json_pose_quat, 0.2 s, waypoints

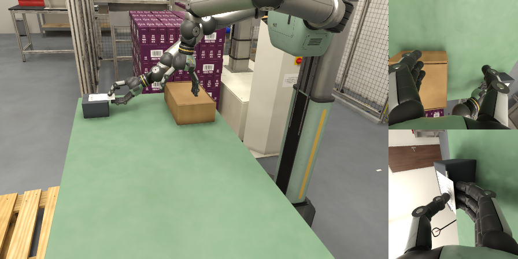R 886 -97 74, 90 3 -43, -43 1 -90, 12, tips 0 -16 145, 23 14 147, 0 14 147, -23 14 147. L 619 124 180, 17 1 -99, 99 2 17, 120, tips 0 69 145, 23 -68 146, 0 -68 147, -23 -67 146. Base. Camera 838 1181 587, -23 -85 -48, -97 24 4
{"right": {"position": [0.886, -0.097, 0.074], "rotation": [0.388, -0.600, 0.594, -0.370], "gripper": 0.012, "thumb": [0.000, -0.016, 0.145], "index": [0.023, 0.014, 0.147], "middle": [0.000, 0.014, 0.147], "ring": [-0.023, 0.014, 0.147]}, "left": {"position": [0.619, 0.124, 0.180], "rotation": [0.056, 0.697, 0.713, 0.062], "gripper": 0.120, "thumb": [0.000, 0.069, 0.145], "index": [0.023, -0.068, 0.146], "middle": [0.000, -0.068, 0.147], "ring": [-0.023, -0.067, 0.146]}, "base": [0.000, 0.000, 0.000]}

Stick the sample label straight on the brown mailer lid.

{"right": {"position": [0.886, -0.096, 0.075], "gripper": 0.013}, "left": {"middle": [0.000, -0.068, 0.146], "ring": [-0.023, -0.068, 0.146]}}
